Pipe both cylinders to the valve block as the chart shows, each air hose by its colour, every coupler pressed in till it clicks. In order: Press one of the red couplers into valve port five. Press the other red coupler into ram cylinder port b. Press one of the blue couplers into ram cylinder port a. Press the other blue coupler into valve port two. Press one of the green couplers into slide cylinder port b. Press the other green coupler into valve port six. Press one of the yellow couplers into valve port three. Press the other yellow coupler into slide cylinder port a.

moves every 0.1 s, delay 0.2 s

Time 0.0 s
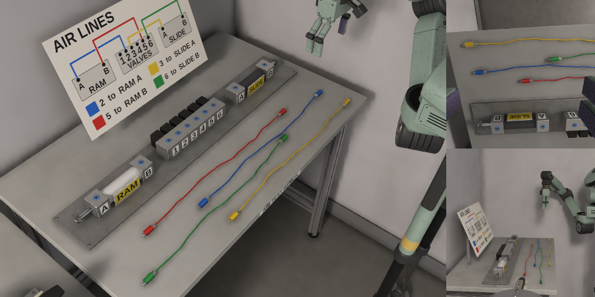C547 R571689528500600500432500427120e646672553

hold
B499502500
B497508500
B494515500
B491523500
B488530500
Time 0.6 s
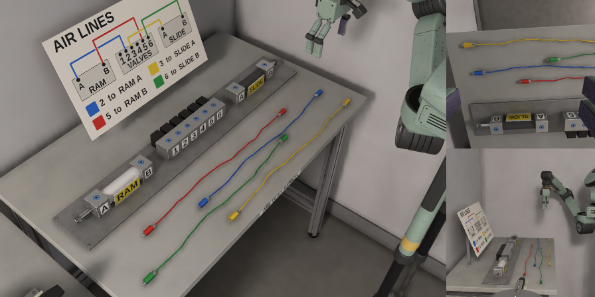C547 R570689526500600500432500427120e645672552

B486535500
B484538500
B484540500
B483541500
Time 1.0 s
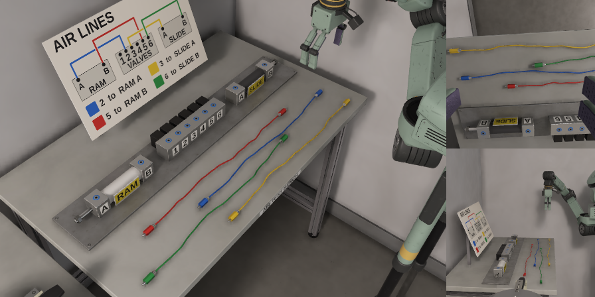C547 R565689513500600500432500427120e641672541

B484539500
B485536500
B487532500
B489526500
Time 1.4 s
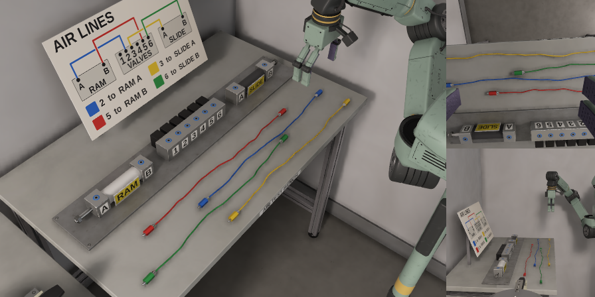C547 R559689496500600500432500427120e634672524

B492520500
B495513500
hold
hold
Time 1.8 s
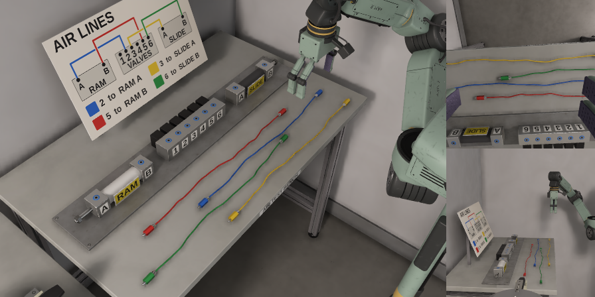C547 R555689485500600500432500427120e630672512

hold
hold
hold
hold
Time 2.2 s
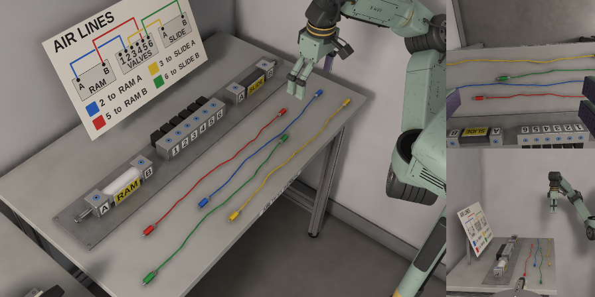C547 R555689485500600500432500427120e629672511

R500501501500501501460
R498507503498505503460
R497515505496510507460
R496523509495515510460
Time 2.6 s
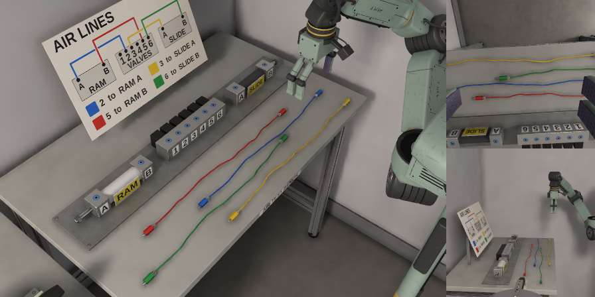C547 R554689485499600500432499427119e630672511

R495528513495519512460
R494531516495522513460e534523504
R494532517496522512460e534521501
R494532520496523510460
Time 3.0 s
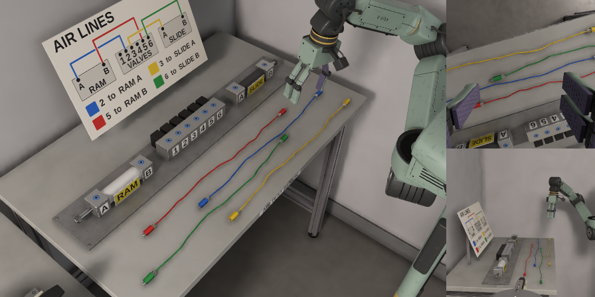C547 R552700489484599495417484446083e638679514

R494534524497524508460e521525504
R495535529497524503467e511526508
R496536533495525499500
R497533536494523494500
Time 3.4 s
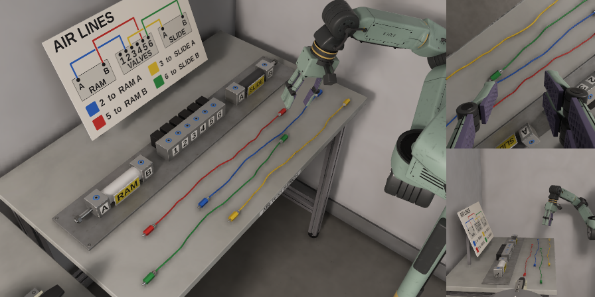C547 R550714498470595498407470477047e650688514

R498532539493522490500
R498530539493520488500
R498531539493520487500
R499532540495522488500e478506511
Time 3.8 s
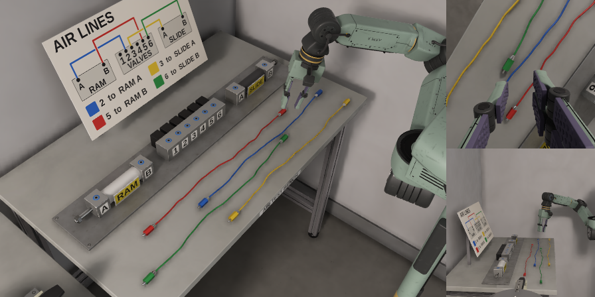C547 R549728514479598497403479512028e649692516

R498535539497523489500e478515514
R497537536500523491500e482513511
R496537533503523493500
R497530526505519495500
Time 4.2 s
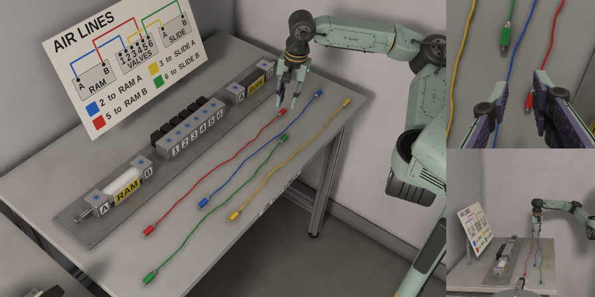C547 R548742530494600494410497543028e641695521

R498521517504513497500
R499511508503507499500
R499504503
hold
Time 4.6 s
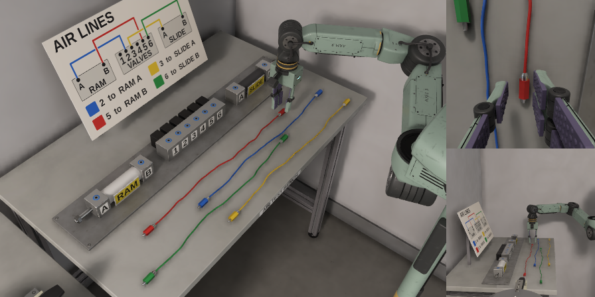C547 R547753540500600499423501564028e636697523

hold
R499509500
R498518501
R498519501
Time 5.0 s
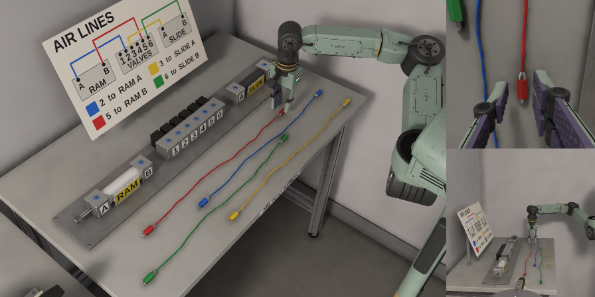C547 R547754540500600500423500564028e636697523

R499512500500500500472
R500506500
hold
hold
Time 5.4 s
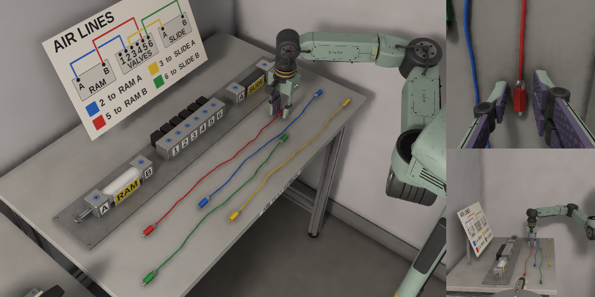C547 R546760540500600500423500564028e635700524

hold
hold
hold
hold
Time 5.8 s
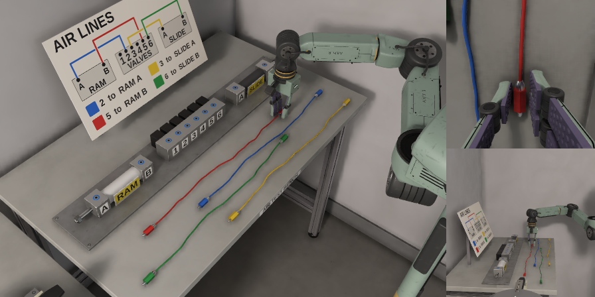C547 R546761540500600500423500564016e635701524

hold
hold
R500499500
R500496500
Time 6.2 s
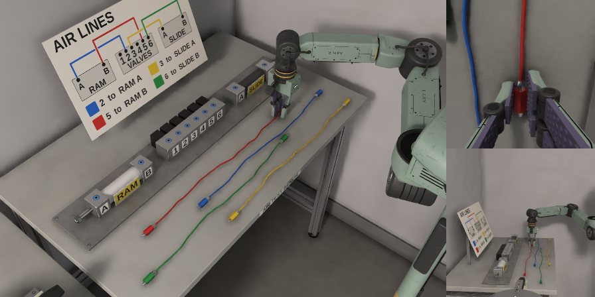C547 R546761540500600500423500564013e635701524

R500492499499499500500
R501489497494495500500
R501488495487490500500
R498485492480488501500
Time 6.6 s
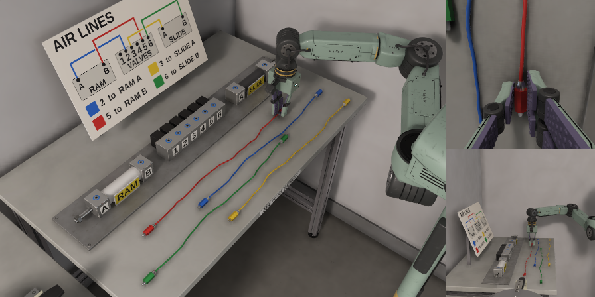C547 R546759540500600499422501563013e635700524

R496481490475489501500
R492477488472493502500
R489476487471498502500e477505504
R485477486472505504500e482503503
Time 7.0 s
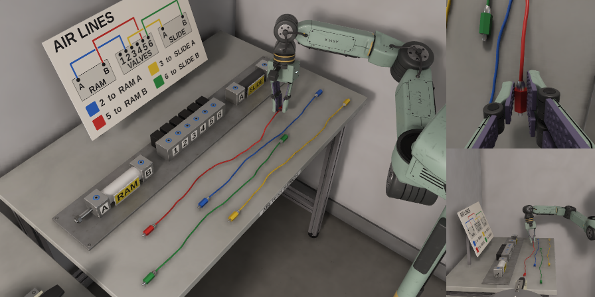C547 R545751537500595469414516548013e631705526

R482476487473510505500
R480479488475514507500
R478481489477517508500
R477483490480520509500
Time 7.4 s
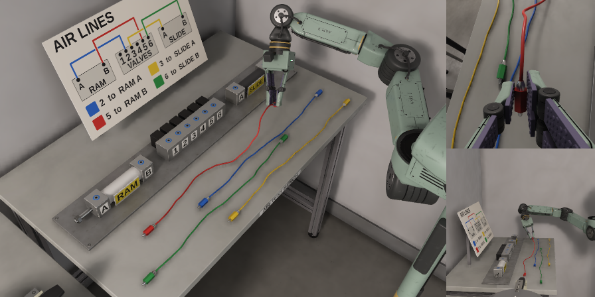C547 R539741531490575435416528546013e624708528

R477484490482522510500
R477485492485523512500
R476486493487524512500e534521495
R476488493489525513500
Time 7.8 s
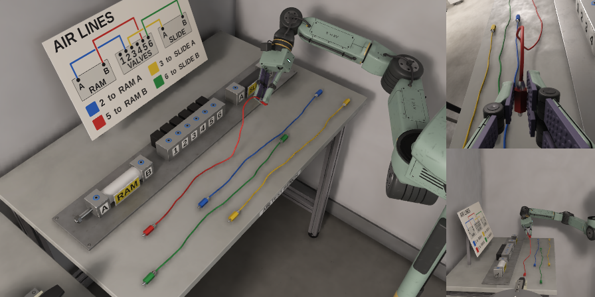C547 R529734527461552424427532560013e629717529

R476490494490526513500
R477491495493526514500
R477492496495526514500e530520489
R477494496497526513500e527515489
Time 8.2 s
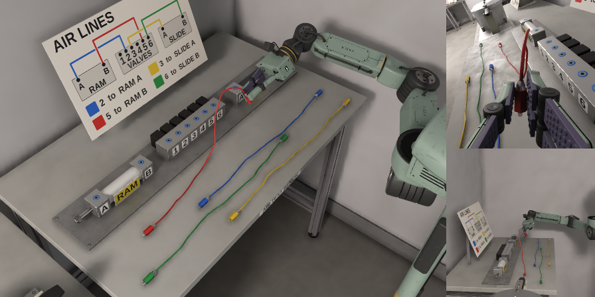C547 R519729524429531437445531578013e642726527

R479496497498525512500e523508490
R480497498500524512500
R482498499502523510500
R483499498503522509500
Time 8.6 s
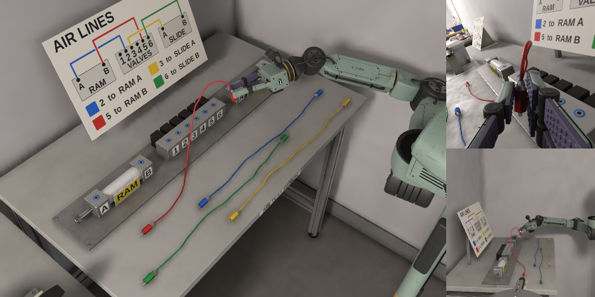C547 R510727523407514466471527592013e652732522

R485500498503521507500
R486501499504519506500
R486503499505518505500
R486504500505519504500
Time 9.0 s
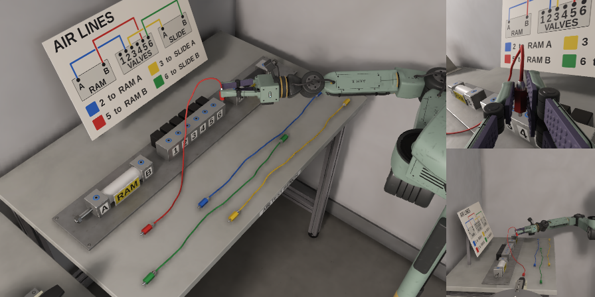C547 R502727523400503496497522598013e654723522

R486505501506520503500e460453502
R485507502507522502500e453467505
R485511503507523500500e447489508
R484516504507526497500e442506512
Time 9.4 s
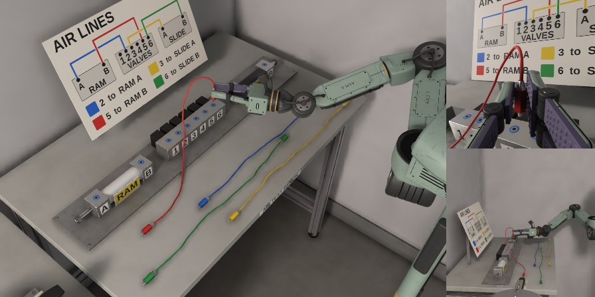C547 R496728523403497523522514596013e643702523

R485521505507526494500e439514510
R489520504505522493500e446509505
R493515502503515493500e461504501
R497507501501508496500e478501499
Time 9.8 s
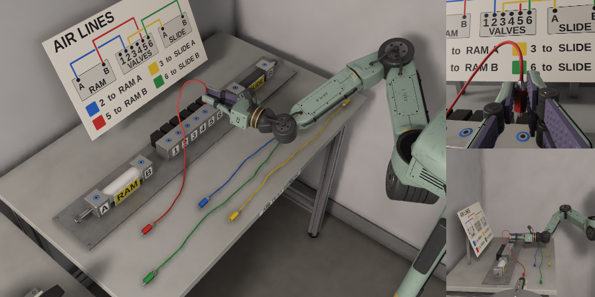C547 R490735526417497555555503583013e620702527

hold
hold
hold
hold
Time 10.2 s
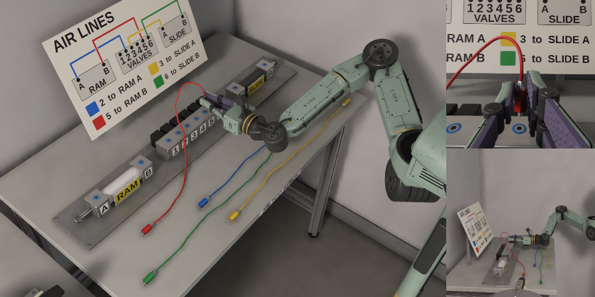C547 R489738526423500564564500577013e610703527

hold
R499507500
R499513500
R499514500
R500511500
R501510500
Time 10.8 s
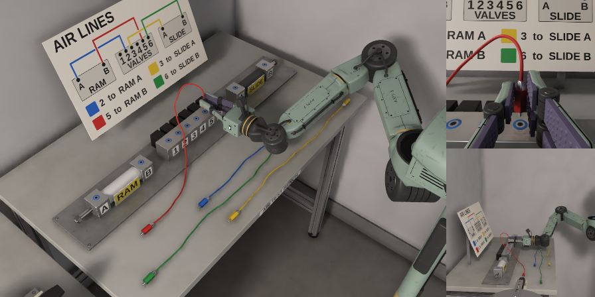C547 R489741526423500563563499577013e609705528

R500511500
R499514500
R499515500
hold
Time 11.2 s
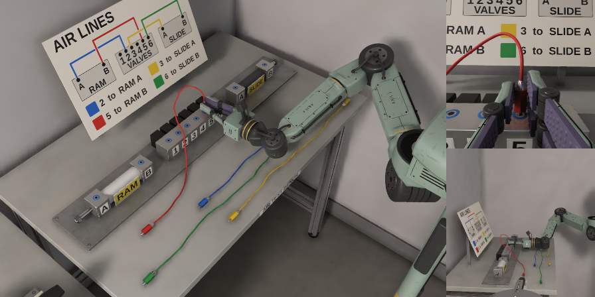C547 R489744526423499563563499577013e608708528

hold
R498504501
R498499500
R499498500
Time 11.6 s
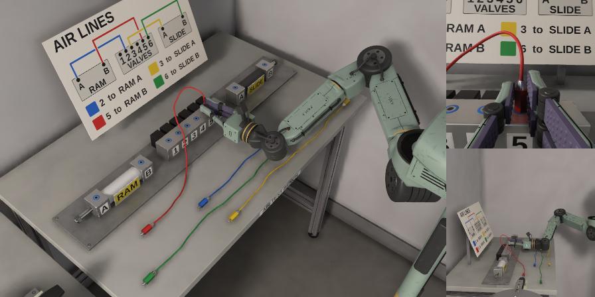C547 R489745526423497564564499577013e608710529

R499498500
hold
hold
R499498500500500500515
